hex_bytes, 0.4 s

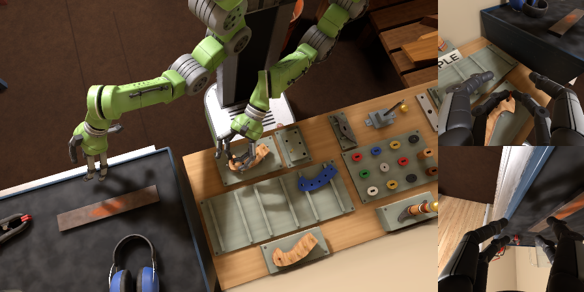R -397 915 232, -49 79 -37, 61 0 -80, 65, tips 18 -12 146, 18 69 147, -18 52 147, -18 -9 146. L 32 974 251, -41 58 -70, -87 0 50, 60, tips 18 38 147, 18 -38 147, -18 -9 146, -18 9 145. Base. Camera 1082, -1 96 29, 100 1 0

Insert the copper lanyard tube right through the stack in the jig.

8018037FC8008008007C18008008008008008008008008008008008007AD7CA83E806814809879800800800800800800800800800800800800800800800
